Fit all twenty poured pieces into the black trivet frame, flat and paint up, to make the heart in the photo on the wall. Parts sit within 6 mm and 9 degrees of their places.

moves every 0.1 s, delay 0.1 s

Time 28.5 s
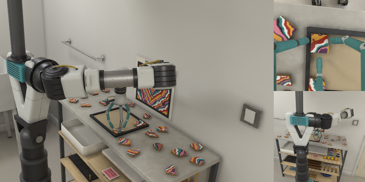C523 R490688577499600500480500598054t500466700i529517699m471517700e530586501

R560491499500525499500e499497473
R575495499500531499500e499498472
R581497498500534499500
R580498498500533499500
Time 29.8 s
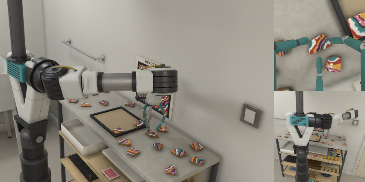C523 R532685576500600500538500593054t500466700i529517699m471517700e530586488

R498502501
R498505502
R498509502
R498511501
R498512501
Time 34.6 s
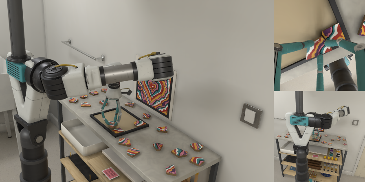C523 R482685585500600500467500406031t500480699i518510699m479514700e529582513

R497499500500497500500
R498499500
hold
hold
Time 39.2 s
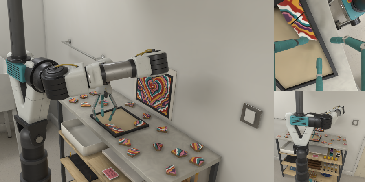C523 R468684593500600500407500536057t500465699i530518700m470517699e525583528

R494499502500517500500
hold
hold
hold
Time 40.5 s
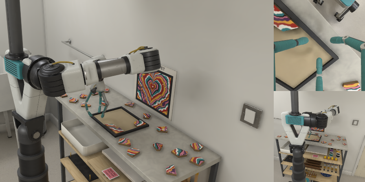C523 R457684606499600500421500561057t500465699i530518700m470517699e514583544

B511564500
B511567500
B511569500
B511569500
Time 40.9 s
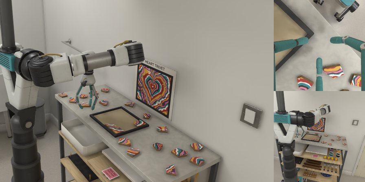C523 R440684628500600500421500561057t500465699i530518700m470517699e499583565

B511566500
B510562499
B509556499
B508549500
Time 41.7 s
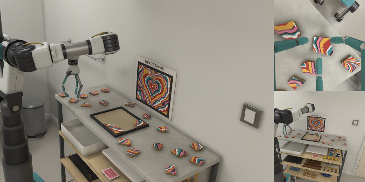C523 R413684665500600499421500561057t500465699i530518700m470517699e472583599

hold
hold
hold
hold
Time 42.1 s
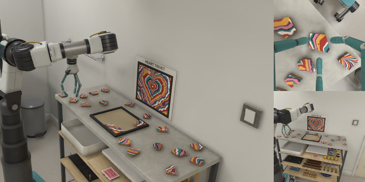C523 R412683666500600500421500561057t500465699i530518700m470517699e471583601

hold
hold
R497500502
R498502501
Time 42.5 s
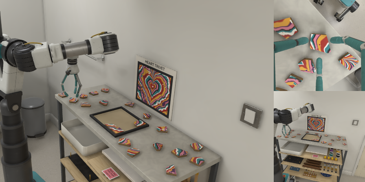C523 R412683666500600500421500561057t500465699i530518700m470517699e470583602

R498505501
R498508500500500499500
R498512501
R499514501
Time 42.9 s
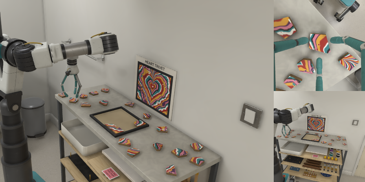C523 R412685667500600500421500561057t500465699i530518700m470517699e470584603

R499515500
R499514500
R499511500
R499508500
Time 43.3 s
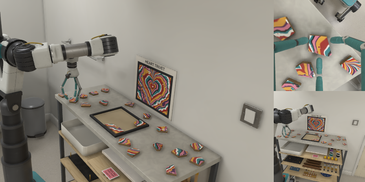C523 R412690667500600499421501561057t500465699i530518700m470517699e470587604

hold
hold
hold
hold
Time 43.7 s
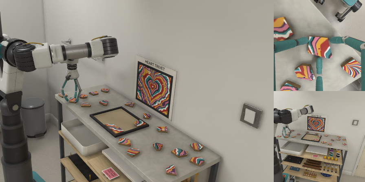C523 R412692667500600500421501561057t500465699i530518700m470517699e470588604

Rt500502500i497498500m502499500
Rt500508500i492496500m507496500
Rt500512500i489494500m510494500
Rt500512500i489494500m510494500
Rt500501499i496497498m504498499
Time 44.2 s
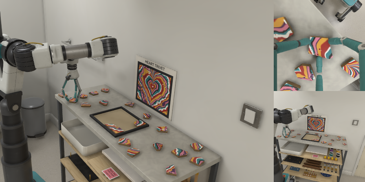C523 R412692667500600500421501561046t500471700i526515700m474515700e470588604

Rt500503498i492495497m507497497
Rt500505497i491494496m509496496
R498499499t500506498i489494497m510495497
R498498499
R498497500
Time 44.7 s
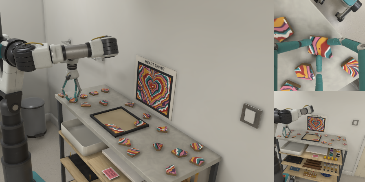C523 R412692667500600500421500561041t500473698i523513699m476512699e470588604

R499496500
R499493500
R499490500
R501483499500499500500
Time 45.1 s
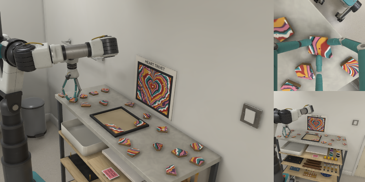C523 R412691667500600500421501561041t500473698i523513699m477512699e470588604

R505478497500498500500
R519479489500495500500
R535485479500491500500e512489456
R554492468500486500500e517493434
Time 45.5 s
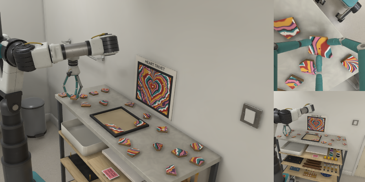C523 R415685665500600500419500559041t500473698i523513699m477512699e471584601

R568496461500482500500e516496421
R575498456500480500500e512501415
R579499454500479499500e507506413
R579499454500478499500e501507418
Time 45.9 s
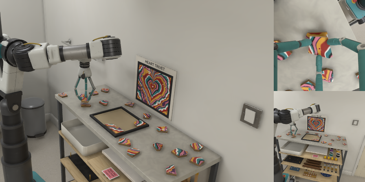C523 R436684653500600500409500542041t500473698i523513699m477512699e476583579

R579499454500478499500e496508423
R579499454499478499500e493509428
R580499453499478499500e489510436
R580499453499478499500e488510443
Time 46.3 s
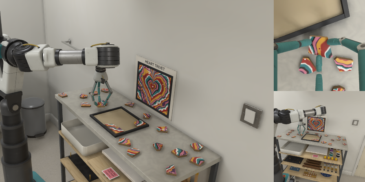C523 R461684639500600501402500520041t500473698i523513699m477512699e475585554

R580500453499478499500e488511452
R580499454500478499500e488511459
R579500454499479499500e489508466
R575502456500480499500e491507475
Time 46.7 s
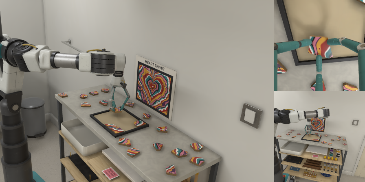C523 R490684622499600500400499494041t500473698i523513699m477512699e470589535

R568503460500481499500
R551503469500485499500
R533502479500490499500
R517500489
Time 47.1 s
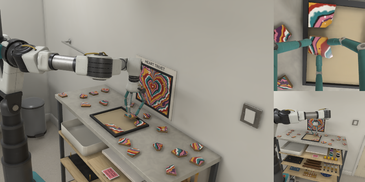C523 R508685612499600501403499477041t500473698i523513699m477512699e469590531

hold
hold
hold
hold
hold
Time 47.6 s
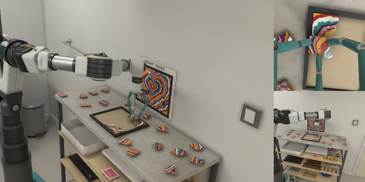C523 R511686610500600500403500475041t500473698i523513699m477512699e469591530

R497499501
R496499502499500500500
R495500502
R495500502
R496501501499501499500
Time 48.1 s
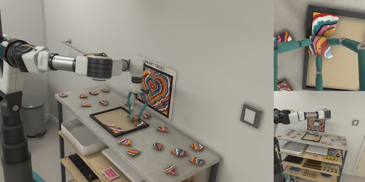C523 R510686610500600500403500475041t500473698i523513699m477512699e469590531

R497502500
R498504500
R498505500500500500500
R498506500
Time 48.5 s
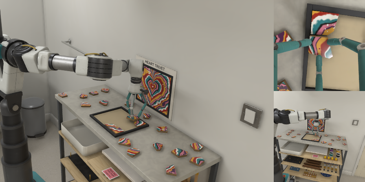C523 R510687610501600499403500475041t500473698i523513699m477512699e469591531

R499505500
R500505500
R501504500
hold
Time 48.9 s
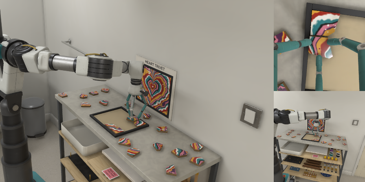C523 R510689610500600499403500475041t500473698i523513699m477512699e469591531

hold
hold
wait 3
R498497500
hold
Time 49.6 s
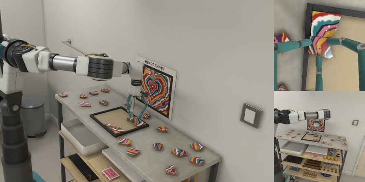C523 R510690610500600499403500475041t500473698i523513699m477512699e469591532

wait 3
Rt500505499i491495497m508496498
Rt500501500i497498499m503499499
Rt500496501i503502500m497503500
Rt500494501i506503500m494504501
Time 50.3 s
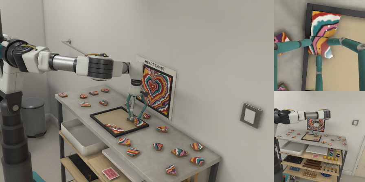C523 R510690610500600499403500475041t500473698i523513699m477512699e469591532

Rt500494501m494504501
hold
R499498500
R499496500
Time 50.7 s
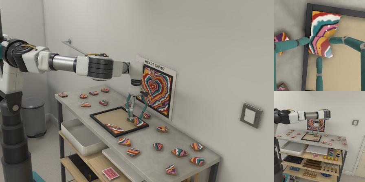C523 R510690610500600499403500475054t500466700i529516699m471517699e469591532

R496493501
R492489503
R480488511
R463489521e502493507
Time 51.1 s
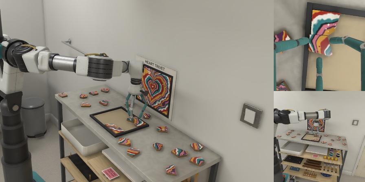C523 R509688611500600499403500475054t500466700i529516699m471517699e469591531

R447492533
R434495541
R426497545
R423498546500501501500
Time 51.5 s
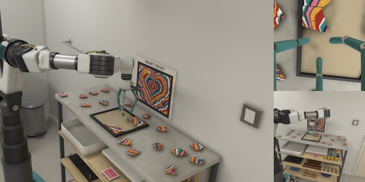C523 R491686623501600499403501475054t500466700i529516699m471517699e471589537

R422498547e511493540
R422499548e511490546
R421499548e509489555
R421500547
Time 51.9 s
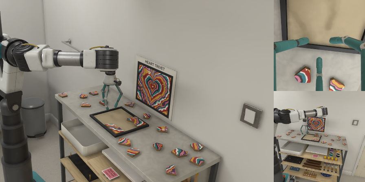C523 R470685636501600499403500476054t500466700i529516699m471517699e474587547

R421499547
R422498547501501500500
R422499547e497497573
R421499547e492497576
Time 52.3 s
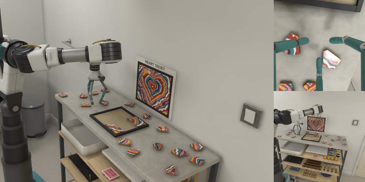C523 R446686651501600499403501476054t500466700i529516699m471517699e476584568

R421500547e487499578
R421499547e482500577
R422499547e476502577
R422499547501501501500e469503577
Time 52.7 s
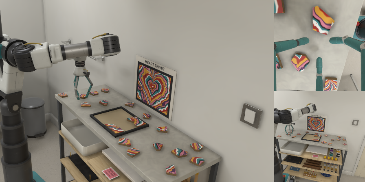C523 R422686667501600499403501477054t500466700i529516699m471517699e473583594

R424499545e466503571
R428499543
R440499535
R457498525
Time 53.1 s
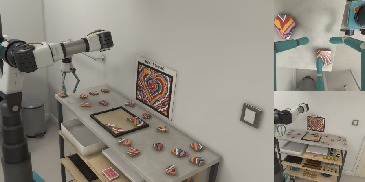C523 R399686681501600499403501478054t500466700i529516699m471517699e462584619

R474499514
R487499506
hold
hold
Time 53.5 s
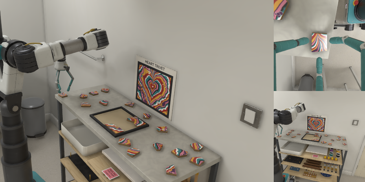C523 R390686686501600500403500478054t500466700i529516699m471517699e456585629

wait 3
R499500500
hold
hold
R499503500t500503500i497499500m503498500
R499506499t500507498i492496498m509495498
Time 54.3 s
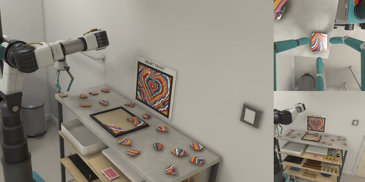C523 R390686686500600500403500478054t500466700i529516699m471517699e456585629

R499510499t500502500i498499500m503499500
R499512499t500498501i502501501m497502501
R499512500500500500500t500496501m495503501
R499512500
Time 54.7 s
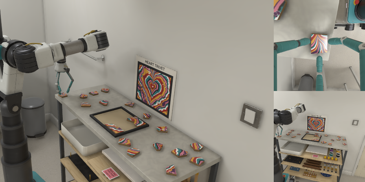C523 R390689686500600500403500478049t500469700i526515699m473515700e456587629

R499509500
R498506500
R498503500
hold
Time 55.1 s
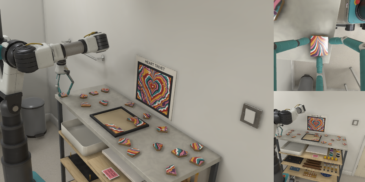C523 R390692686500600500403500478051t500467700i527516699m472516699e456589629

hold
hold
Rt500503500i498499500m502499500
Rt500509500i493496500m507496500
Rt500512500i490494500m510494500
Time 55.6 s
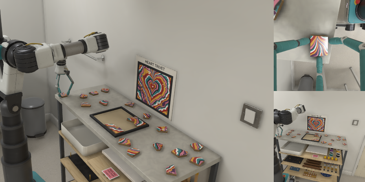C523 R390692686500600500403500478048t500469700i526515699m473516699e456589629

Rt500501500i499499500m501499500
Rt500504498i494496498m505497498
Rt500508497i489493496m511493496
Rt500508498i490494497m509495497
R499499500t500506499i493494498m507496498
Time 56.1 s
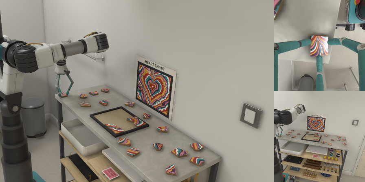C523 R390692686500600500403500478037t500475699i521513699m479512698e456589629

R500499500t500506499i492494498m507496499
R500498500t500507498i491493497m508495498
R499496500t500508498i490493497m509494497
R499494500
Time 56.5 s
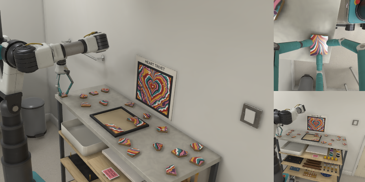C523 R391692686500600500403500478035t500476698i521513699m480512698e456589629

R499489500
R500483499500501500500
R505477496500503500500
R519479488500509500500
